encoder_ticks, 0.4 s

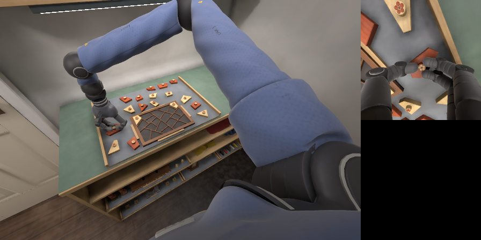R joints 106 18 -112 104 -70 10 120, 721 11 859, 0 -1 -100, 57 82 0, 8, tips 0 -17 158, 15 14 160, -15 12 159. Torso joints 618. Base. Camera 126 -44 1434, 59 -35 -73, -51 -86 0
3249,2252,772,3230,1249,2158,3411,8,0,-17,158,15,14,160,-15,12,159,618,0,0,2048

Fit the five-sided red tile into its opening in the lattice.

3263,2254,779,3234,1241,2171,3413,5,0,-16,158,15,12,159,-15,11,159,619,0,0,2048
